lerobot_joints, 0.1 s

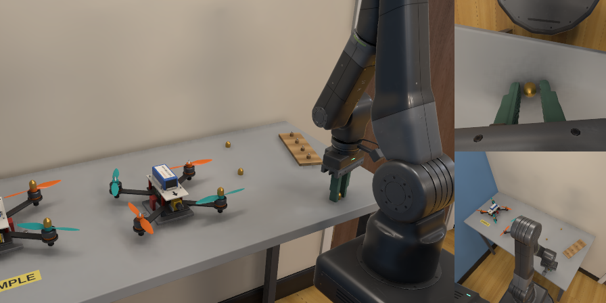R joints 0 25 132 1 23 -11, 293 -64 13, 0 0 -100, -18 98 0, 23. Torso joints 417. Camera -379 734 624, 74 -51 -45, -56 -83 3
{"j1.pos": -0.1, "j2.pos": 25.3, "j3.pos": 131.7, "j4.pos": 0.5, "j5.pos": 23.0, "j6.pos": -11.0, "grip.pos": 21, "t1.pos": 417.3}

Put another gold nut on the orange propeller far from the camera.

{"j1.pos": -0.1, "j2.pos": 25.3, "j3.pos": 131.6, "j4.pos": 0.5, "j5.pos": 23.1, "j6.pos": -11.0, "grip.pos": 8, "t1.pos": 417.3}
